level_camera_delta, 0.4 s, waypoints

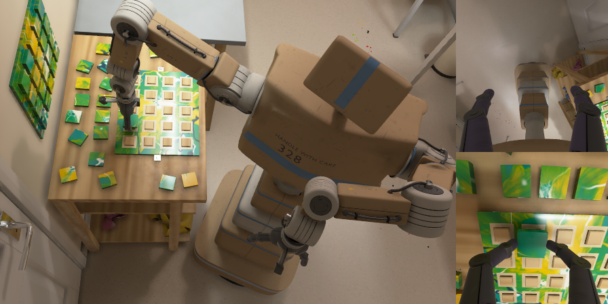R -173 1276 731, 0 100 0, -3 0 100, 45, tips 0 -31 146, 0 30 146. L 269 1033 235, 0 100 0, -92 0 38, 126, tips 0 75 146, 0 -74 147. Base. Camera 1328, 12 89 44, 99 -14 0

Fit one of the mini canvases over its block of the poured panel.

R499508503500497500486t500512497i500485496 L500500500500500500500 B500500500
